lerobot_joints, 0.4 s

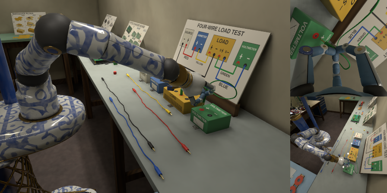R joints 77 57 62 96 4 12 -66, 663 -247 132, 82 21 -53, 51 13 85, 8, tips 0 -17 128, 8 -6 134, -7 -6 134. Torso joints 513. Base. Camera 137 -855 474, 36 83 -43, 92 -40 0
{"j1.pos": 77.2, "j2.pos": 57.5, "j3.pos": 62.1, "j4.pos": 95.5, "j5.pos": 4.3, "j6.pos": 11.9, "j7.pos": -66.3, "grip.pos": 5, "thumb_x.pos": 0.0, "thumb_y.pos": -16.8, "thumb_z.pos": 128.1, "index_x.pos": 7.9, "index_y.pos": -5.6, "index_z.pos": 134.2, "middle_x.pos": -7.1, "middle_y.pos": -5.6, "middle_z.pos": 134.2, "t1.pos": 513.1, "forward.pos": 0.0, "left.pos": 0.0, "turn_left.pos": 0.0}

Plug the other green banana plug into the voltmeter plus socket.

{"j1.pos": 77.5, "j2.pos": 58.6, "j3.pos": 62.1, "j4.pos": 96.0, "j5.pos": 3.8, "j6.pos": 11.1, "j7.pos": -67.0, "grip.pos": 14, "thumb_x.pos": 0.0, "thumb_y.pos": -11.3, "thumb_z.pos": 125.0, "index_x.pos": -17.9, "index_y.pos": -10.0, "index_z.pos": 111.9, "middle_x.pos": 18.7, "middle_y.pos": -10.2, "middle_z.pos": 111.3, "t1.pos": 513.1, "forward.pos": -0.2, "left.pos": 0.0, "turn_left.pos": 0.0}
